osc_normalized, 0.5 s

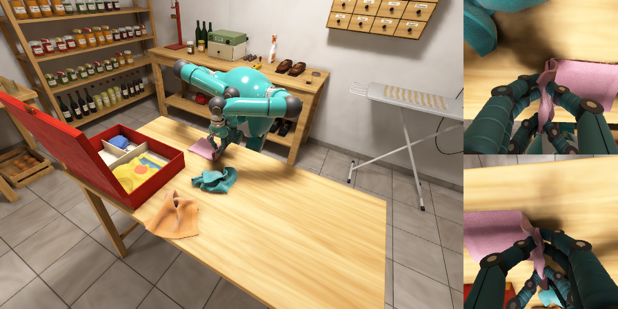R 431 126 81, 8 -1 -100, 2 100 -1, 0, tips 0 -12 146, 12 4 147, -12 6 147. L 508 128 79, -9 -1 -100, 0 -100 1, 2, tips 0 15 146, 12 -4 148, -12 -5 147. Base. Camera 1201 568 714, -69 -37 -63, -50 86 5

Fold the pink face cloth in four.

[0.001, -0.183, 0.081, 0.133, 0.010, 0.012, 1.00, 0.000, 0.000, 0.000, 0.000, 0.000, 0.000, 0.000, 0.000, 0.000, 0.003, -0.183, 0.079, 0.126, 0.004, -0.015, 1.00, 0.000, 0.000, 0.000, 0.000, 0.000, 0.000, 0.000, 0.000, 0.000, 0.000, 0.000, 0.000]
